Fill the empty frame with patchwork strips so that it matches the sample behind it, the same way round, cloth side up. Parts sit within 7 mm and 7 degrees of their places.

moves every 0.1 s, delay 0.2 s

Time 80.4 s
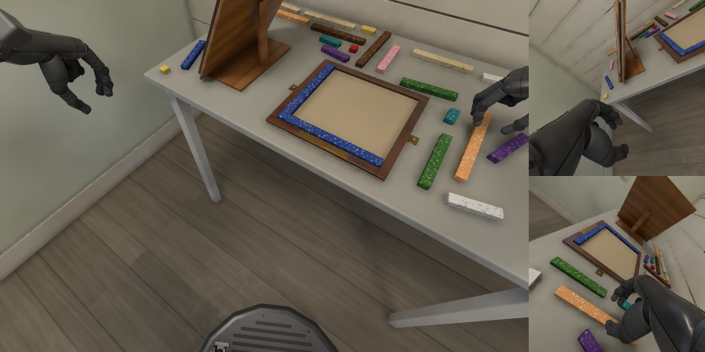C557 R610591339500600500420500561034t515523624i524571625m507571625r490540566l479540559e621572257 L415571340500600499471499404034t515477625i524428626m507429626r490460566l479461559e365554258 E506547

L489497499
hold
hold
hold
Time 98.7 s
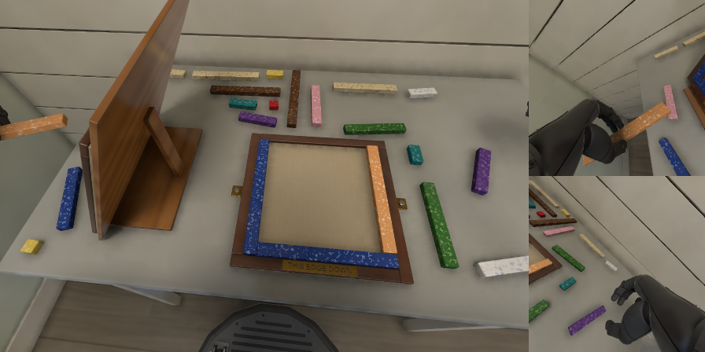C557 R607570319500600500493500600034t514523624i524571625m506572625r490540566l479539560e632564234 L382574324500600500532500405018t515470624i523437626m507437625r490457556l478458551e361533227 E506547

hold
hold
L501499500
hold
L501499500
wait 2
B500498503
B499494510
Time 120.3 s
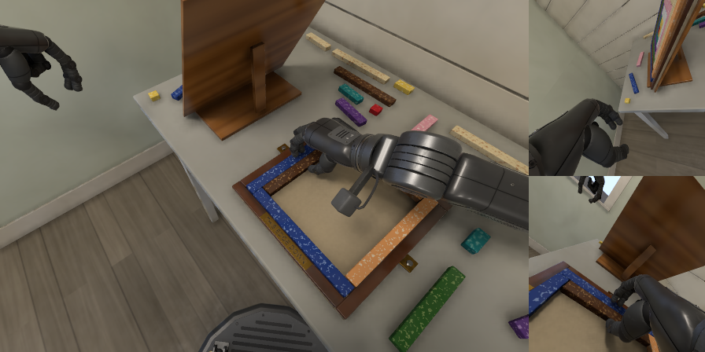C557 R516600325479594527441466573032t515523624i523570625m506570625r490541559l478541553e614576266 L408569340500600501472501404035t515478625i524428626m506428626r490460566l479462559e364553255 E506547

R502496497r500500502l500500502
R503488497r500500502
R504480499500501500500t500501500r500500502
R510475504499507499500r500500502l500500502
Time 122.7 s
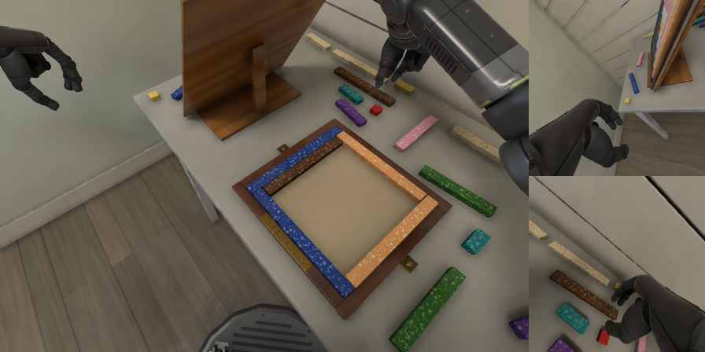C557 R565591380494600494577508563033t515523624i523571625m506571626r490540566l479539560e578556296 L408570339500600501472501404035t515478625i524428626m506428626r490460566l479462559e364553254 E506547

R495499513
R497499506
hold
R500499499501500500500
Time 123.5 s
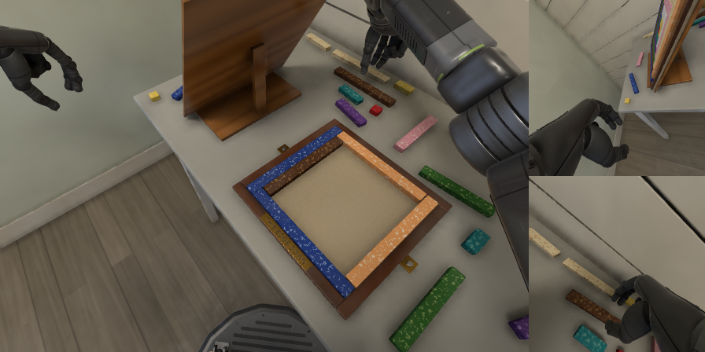C557 R561591388495600495577507564033t515523624i523571625m506571626r490540566l479539560e569553299 L408570339500600501472501404035t515478625i524428626m506428626r490460566l479462559e364553254 E506547

R501522498t500501500i500499500m500499500r500499500
R501525498r500499500
R501521499r500500501
R501514499l500500501
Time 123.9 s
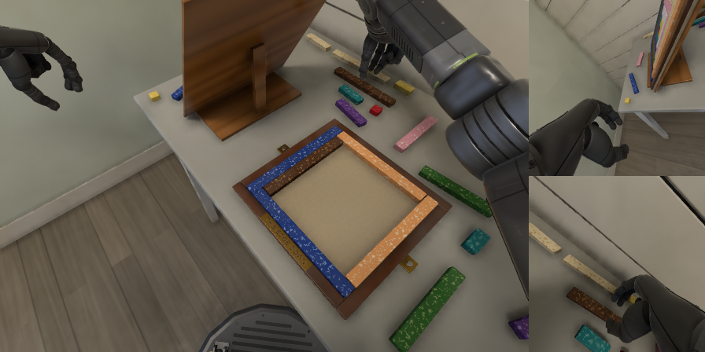C557 R561598388495600495577507564029t515525624i523570625m506569625r490540566l479539559e570557298 L408570339500600501472501404035t515478625i524428626m506428626r490460566l479462559e364553254 E506547

R500505499r500501500
hold
hold
R501500498t500503500i500498500m500497500
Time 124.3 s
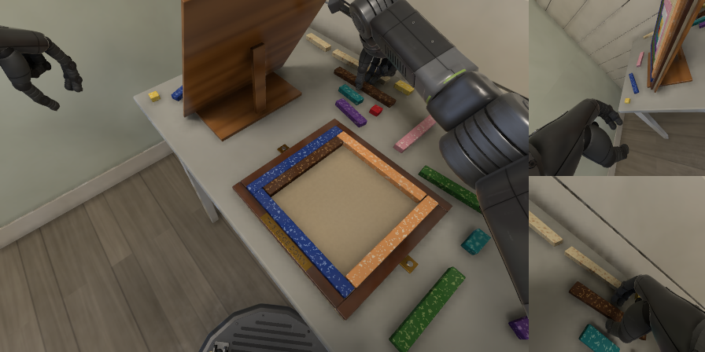C557 R561603388495600496577507564031t515524624i523570625m506570625r490540566l479539560e569559298 L408570339500600501472501404035t515478625i524428626m506428626r490460566l479462559e364553254 E506547

R501501498t500505500i500495500m500495500
Rt500505500m500495500
R500499499t500505500i500495500m500494500
Rt500504500i500495500m500495500
Rt500501500i500499500m500499500
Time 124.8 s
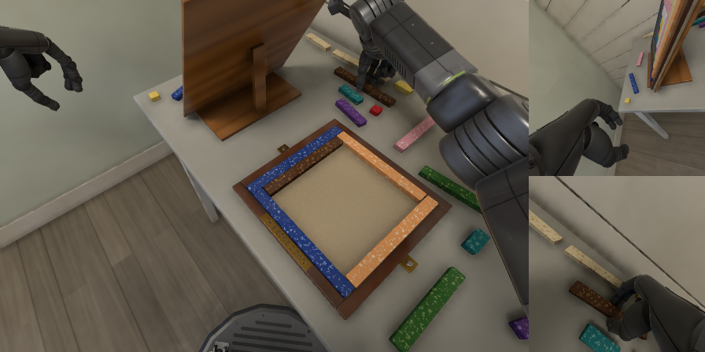C557 R561604388495600495577507564022t515528624i523565625m506565626r490540566l479539560e569560298 L408570339500600501472501404035t515478625i524428626m506428626r490460566l479462559e364553254 E506547

Rt501505498i500499499m500498498r500500499l500500499
R501497499t501510497i500497499m500496498r500500497l501500497
R501489499t501512496i499496498m500495497
R502478497t501510497i499495499r500500497l501501497
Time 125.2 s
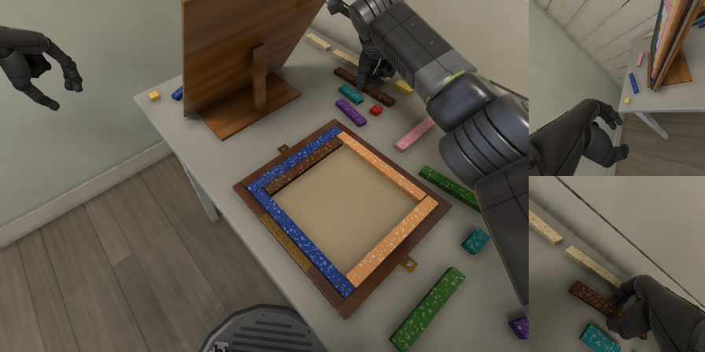C557 R561604388495600495577507564020t515529624i524564625m506564625r490540566l478539560e569559298 L408570339500600501472501404035t515478625i524428626m506428626r490460566l479462559e364553254 E506547

R508469487499500503500t501510498i499494499m500494498r500500497l501501497
R514465475498500506500r500500497e536492491
R515475458497500508500r500500497l500500498e549503484
R510488446496500509500r500500497l500500498e552514477
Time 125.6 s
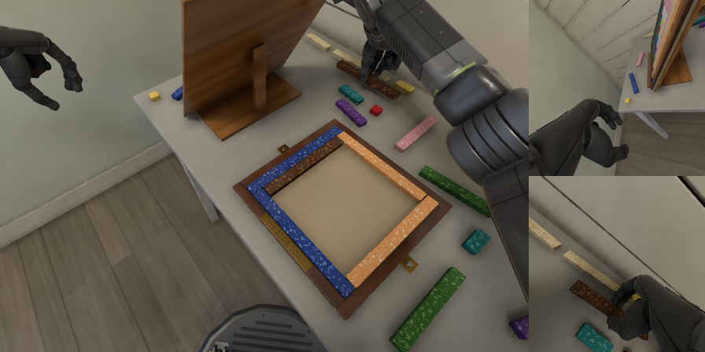C557 R563594385492600495576509564018t515530624i523564626m507564625r490540562l479540556e577556296 L408570339500600501472501404035t515478625i524428626m506428626r490460566l479462559e364553254 E506547

R497497439496500509500e543521477
R483497439496500507500r500501497l500501498e533514479
R472497440497500505500e527500483
R468498441497500504500e525486486
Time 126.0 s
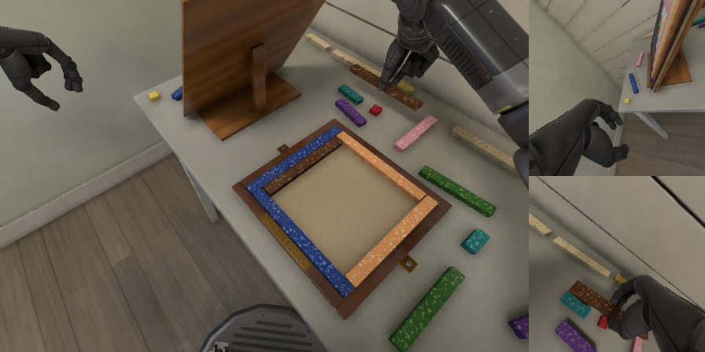C557 R563590364481598491575520563018t515530624i523563626m507563625r490540559l479540553e595563287 L408570339500600501472501404035t515478625i524428626m506428626r490460566l479462559e363553254 E506547

R466498442497500504500r499501499l500501499e520477490
R465498444497500504500e514472493
R464499443497500504500e509467496
R463499443498500504500r500501499e504463499
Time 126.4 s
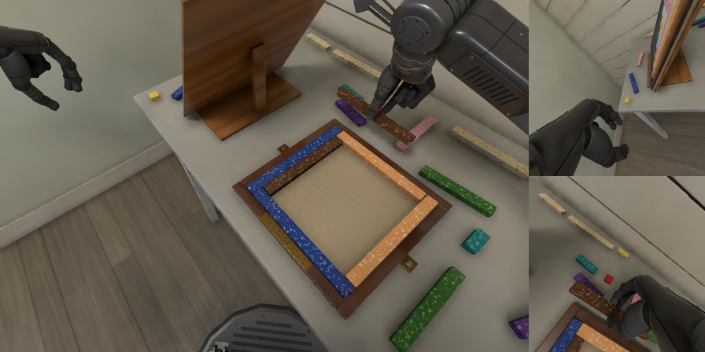C557 R550589341476596489574525563018t515530624i523563626m507563625r490541557l479541552e604555283 L408570339500600501472501404035t515478625i524428626m506428626r490460566l479462559e364553254 E506547

R464499444498500503500e497461502
R464498444497500503500e491464505
R464498444497500504500e483468508
R464500444e479475512
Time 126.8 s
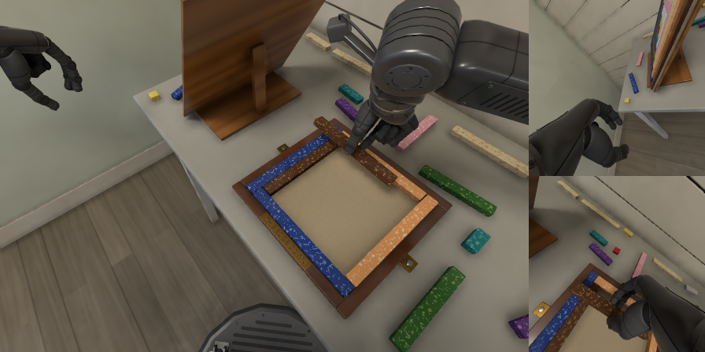C557 R535589318472595488573529562018t515530624i523563626m507563625r490542556l478542551e603540283 L408570340500600501472501404035t515478625i524428626m506428626r490460566l479462559e364553254 E506547

R468502450498500503500e475487514
R473505458e476497515
R482509471498501502500e482501511
R490510484e489505508
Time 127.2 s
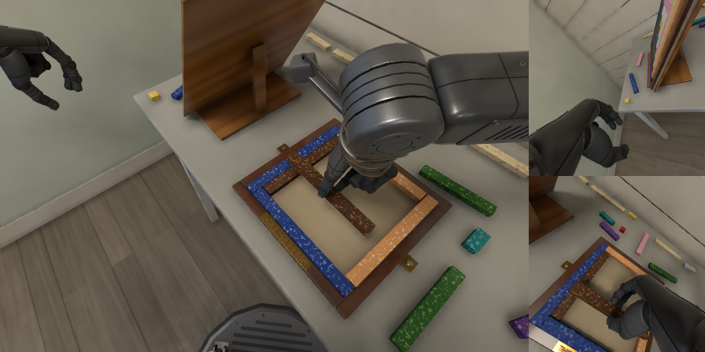C557 R521589297469594486572533561018t515530624i523563626m507563625r490542556l478542551e595534289 L408570340500600501472501404035t515478625i524428626m506428626r490460566l479462559e364553255 E506547

R496507493499500501500e496505504
hold
L501497499500500500500
R501499498
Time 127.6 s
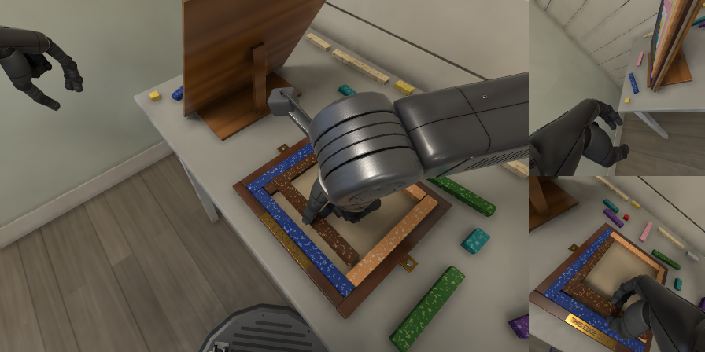C557 R517592291467593484571535560018t515530624i523563626m507563625r490542556l478542551e591535290 L408570339500600501472501404035t515478625i524428626m506428626r490460566l479462559e364553255 E506547

hold
R501500499
R501506499
R502512498
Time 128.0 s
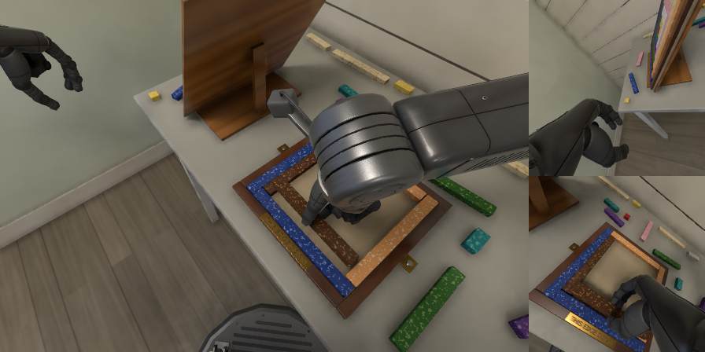C557 R517592291467593484571535561018t515530624i523563626m507563625r490542556l478542551e592535290 L408570339500600500472501404035t515478625i524428626m506428626r490460566l479462559e364553255 E506547

R502515498
R501513499
R502508497
R503503496
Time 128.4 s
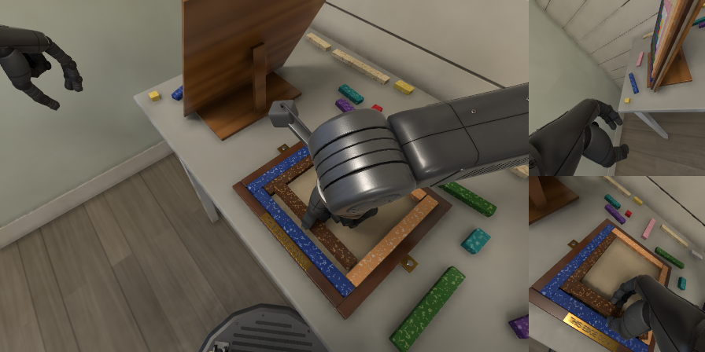C557 R517598291467593484571535561018t515530624i523563626m507563625r490542556l478542551e592539291 L408570340500600500472501404035t515478625i524428626m506428626r490460566l479462559e364553255 E506547

R503502497499500499500
R501503499497500497500
R499505501495500496500
R499505501495500496500
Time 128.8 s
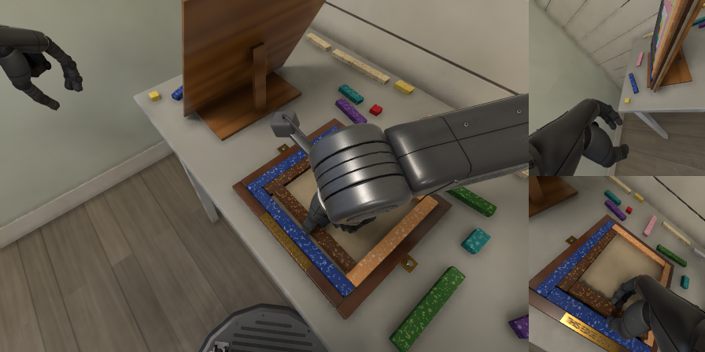C557 R517600290468593483572535560018t515530624i524563626m507563625r490542556l478542551e591539291 L408569340500600501472501404035t515478625i524428626m506428626r490460566l479462559e364553255 E506547

hold
R501500499499500499500
R501500499
hold
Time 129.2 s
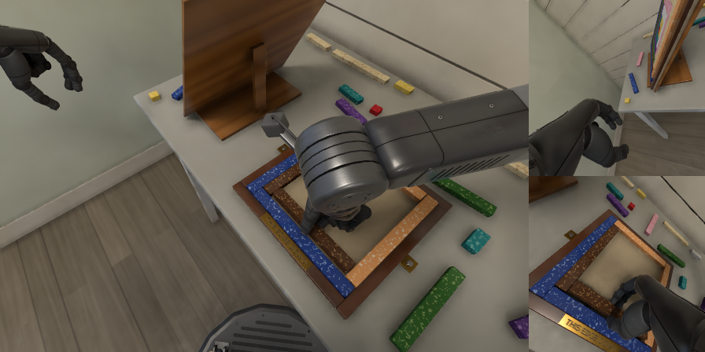C557 R517601291472594478573535558018t515530624i523563626m507563625r490542556l478542551e589540292 L408570340500600500472501404035t515478625i524428626m506428626r490460566l479462559e364553255 E506547

Rt500509498i500496499m499496499
Rt500503499i500499499m500499499
R500499499t500499500i500501500m500501500
R500498499
Rt500498500i500502500m500502500
R498497497t500498500i500502500m500502500
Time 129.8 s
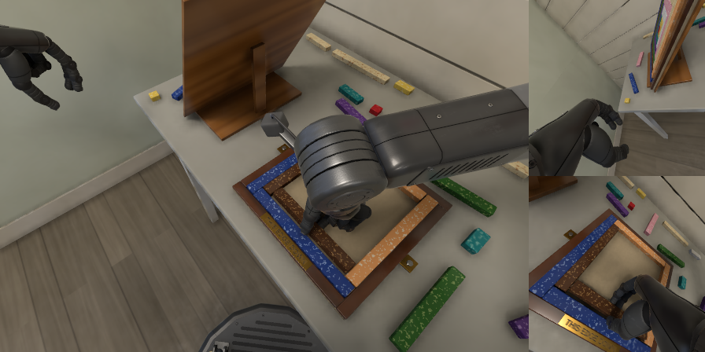C557 R517601291472594478573535558021t515529624i524564626m507564625r490542556l478542551e589540292 L408570340500600500472500404035t515478625i524428626m506428626r490460566l479462559e364553255 E506547

R496496495t500495500i500505500m500505500r500500501l500500501
R495497494t500495500i500506500m500506500r500500503
R495499495r500499504l501498505
Rr500498507l500499503
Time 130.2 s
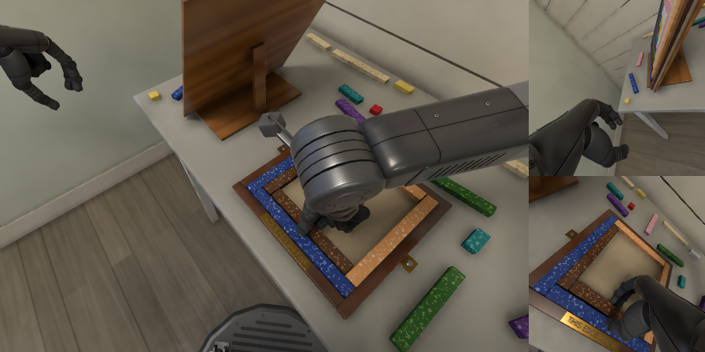C557 R516600289472594478573535558028t515525625i524568626m507568626r490542556l478542552e587539293 L408570339500600500472501404035t515478625i524428626m506428626r490460566l479462559e364553255 E506547

Rl501497504
R502498499r500500503l501498503
R503496500i500499500m499499500r500500502
R503490501r500500502l500500502e502485497
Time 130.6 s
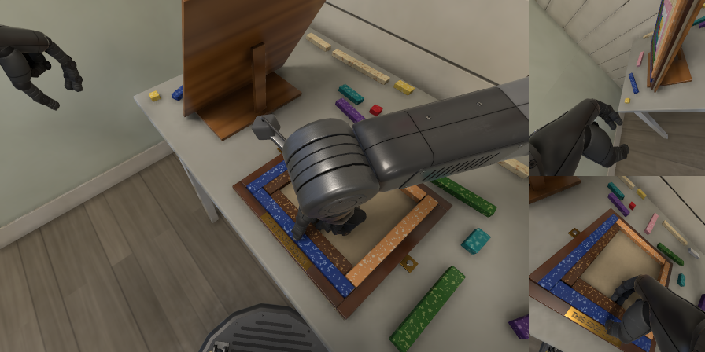C557 R515600289473594478573535558034t515523624i524572626m507572625r490540563l479539556e586539294 L408570339500600500472501404035t515478625i524428626m506428626r490460566l479462559e364553255 E506547

R503483501e502473495
R511474501501499499500e510470490
R523470503502496498500r500500501l500501501
R539474506503493497500
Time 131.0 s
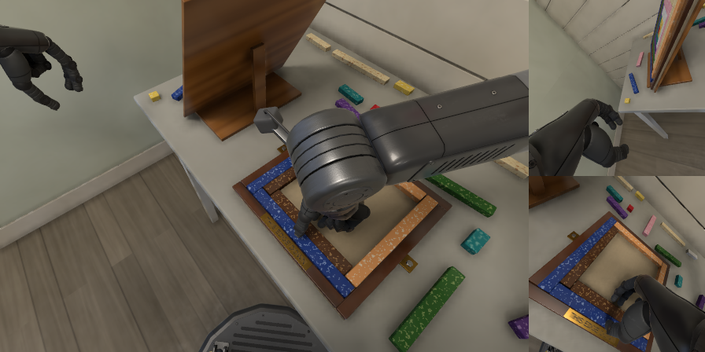C557 R516596289473594478573535558033t515523624i524571626m506571625r490540565l479538559e588531291 L408570340500600501472501404035t515478625i524428626m506428626r490460566l479462559e364553255 E506547

R552482507504491496500
R559487508504490495500
R560488508505490495500
R559487508505490495500
